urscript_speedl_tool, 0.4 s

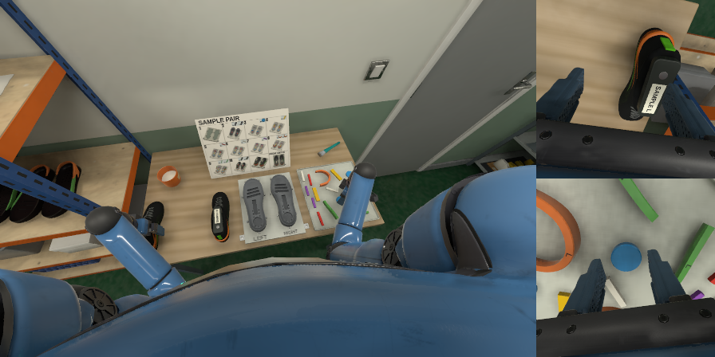R 351 809 362, 0 100 0, -57 0 -82, 51. L -450 709 170, -8 99 8, -98 -6 -18, 94. Base. Head -10 60. Camera 852, 0 87 50, 100 0 0

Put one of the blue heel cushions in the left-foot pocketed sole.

speedl(in_tool([-0.003, 0.001, 0.051, 0.02, -0.01, 0.00]), a=5) # right
rq_move(115) # right
speedl(in_tool([0.000, 0.002, 0.000, 0.00, 0.00, 0.00]), a=5) # left
rq_move(0) # left
set_base([0.000, 0.000, 0.000])
set_head([0.00, 0.00])
